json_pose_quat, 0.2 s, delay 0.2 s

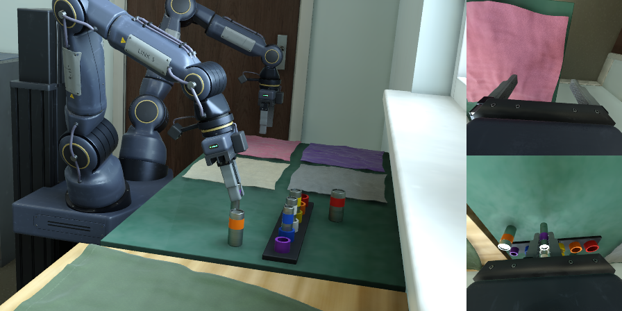R 460 -384 848, 34 0 -94, 0 100 -1, 16. L 391 371 830, 0 0 -100, 0 100 0, 110. Base. Camera 678 -1469 1206, -20 95 -25, 97 22 6
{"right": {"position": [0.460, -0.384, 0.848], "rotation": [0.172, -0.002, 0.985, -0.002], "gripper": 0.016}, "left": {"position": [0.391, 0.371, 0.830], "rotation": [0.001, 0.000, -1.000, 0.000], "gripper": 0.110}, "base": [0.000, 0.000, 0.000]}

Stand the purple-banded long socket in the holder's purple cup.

{"right": {"position": [0.469, -0.393, 0.895], "rotation": [0.176, 0.003, 0.984, -0.002], "gripper": 0.008}, "base": [0.000, 0.000, 0.001]}
